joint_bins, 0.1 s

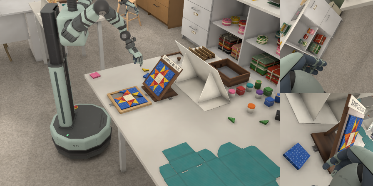R joints 137 18 29 118 57 7 36, 498 -247 952, 1 0 -100, 74 -67 0, 23, tips 13 15 104, 13 64 105, 5 36 63, -8 34 56. L joints 164 77 39 118 78 4 -44, 441 401 1050, -1 0 -100, -99 -17 1, 81, tips 13 10 103, 18 -89 104, 3 -89 105, -11 -90 102. Torso joints 722. Base. Camera 511 -1982 1929, 0 82 -57, 100 0 0

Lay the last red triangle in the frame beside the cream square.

128 128 128 128 128 128 128 73 128 128 128 128 128 128 128 128 128 128 128 128 128 128 128 128 128 128 128 255 128 128 128 128 128 128 128 128 128 128 128 128 128 128 129 127
